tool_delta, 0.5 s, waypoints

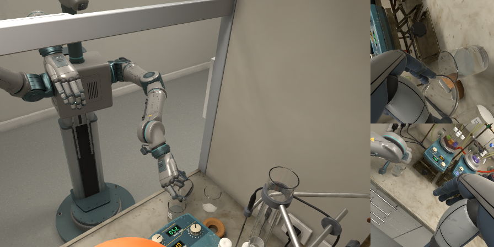R -313 496 782, 0 100 0, 71 0 -71, 93, tips 15 -10 122, 21 103 119, 4 105 123, -13 105 119, -28 101 98. L 57 758 663, 74 67 1, 13 -16 98, 66, tips 15 -7 122, 24 -87 123, 6 -88 123, -8 -28 65, -17 -31 57. Camera 1784, 5 59 81, 100 -8 0

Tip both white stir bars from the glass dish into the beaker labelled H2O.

R500500500 L499480497492462500486t500488499i500505500m500508499r500500499l500500501
